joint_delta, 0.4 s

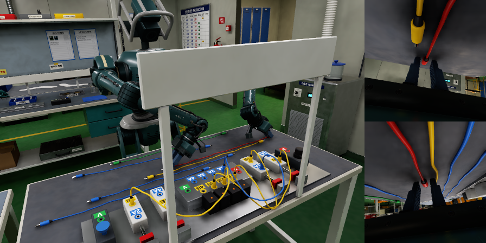R joints 86 -6 -121 79 88 -103 -4, 395 -70 18, 1 -70 -72, 100 1 0, 21. L joints 88 63 -124 103 49 -90 -38, 397 488 19, 0 70 -71, -100 1 1, 21. Torso joints 381. Base. Camera 1161 -384 530, -83 42 -36, 46 89 -4

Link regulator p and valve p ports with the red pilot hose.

R493498497492496504497500 L492494499490498509502500 B500500500
